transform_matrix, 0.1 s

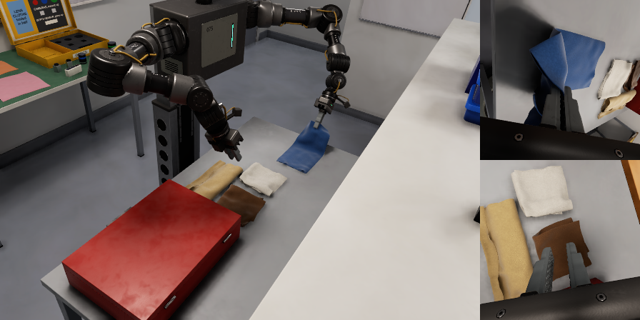R 459 -305 211, 22 41 -88, 97 0 24, 19. L 509 234 106, 3 -59 -81, 4 -81 59, 3. Base. Camera 1027 -1113 941, -45 66 -60, 80 60 7
right matrix: -0.097 0.971 0.218 0.459 0.911 -0.001 0.412 -0.305 0.400 0.238 -0.885 0.211; gripper: 0.019
left matrix: 0.999 0.039 0.031 0.509 0.049 -0.806 -0.590 0.234 0.002 0.591 -0.807 0.106; gripper: 0.003
base: 0.000 0.000 0.000

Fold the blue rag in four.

right matrix: -0.097 0.971 0.218 0.459 0.911 -0.001 0.412 -0.305 0.401 0.238 -0.885 0.211
left matrix: 0.999 0.043 0.022 0.509 0.048 -0.867 -0.496 0.219 -0.003 0.497 -0.868 0.113; gripper: 0.000
